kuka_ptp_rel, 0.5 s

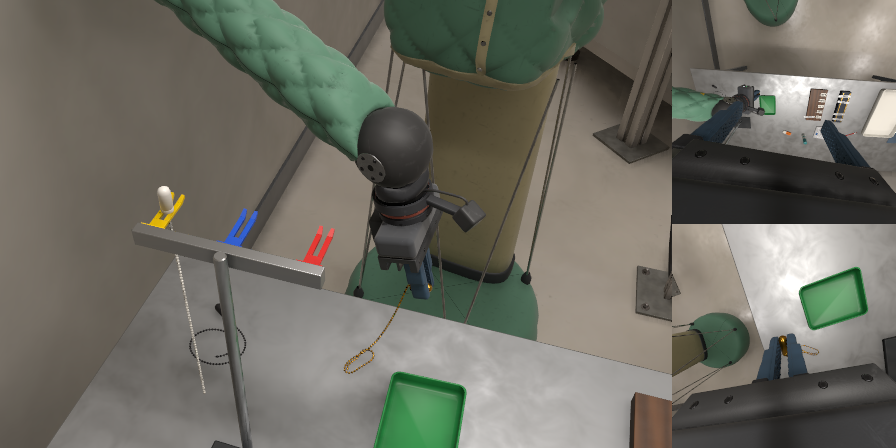R joints 106 16 -113 102 -74 55 -18, 701 155 143, -3 25 -97, 99 11 0, 10. L joints -20 133 48 115 133 -89 50, 586 262 548, 0 0 -100, 0 100 0, 110. Torso joints 690. Camera 1313 340 834, -65 -33 -68, -45 89 1

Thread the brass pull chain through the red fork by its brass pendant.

R: PTP_REL {A1 4.11, A2 2.83, A3 -0.23, A4 3.92, A5 -4.05, A6 -7.13, A7 22.03}
R: GRIP(0.0)
